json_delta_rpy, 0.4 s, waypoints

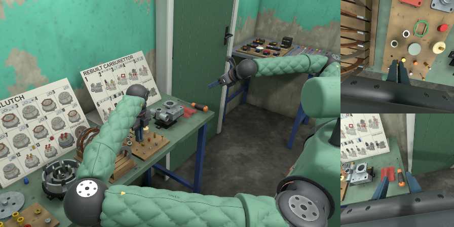R 666 -341 1017, 79 -1 -62, -1 -100 0, 48. L 746 134 909, 0 -1 -100, 0 -100 1, 5. Base. Camera 49 835 1626, 52 -68 -52, -79 -61 2

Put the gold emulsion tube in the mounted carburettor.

{"right": {"position": {"x": 0.3, "y": -0.8, "z": -0.5}}, "left": {"position": {"x": 3.1, "y": -137.5, "z": 41.6}, "rotation": {"roll": 0.1, "pitch": 0.0, "yaw": 0.0}, "grip": 0.00}, "base": {"forward": 0.0, "left": 0.1, "turn_left": 0.0}}
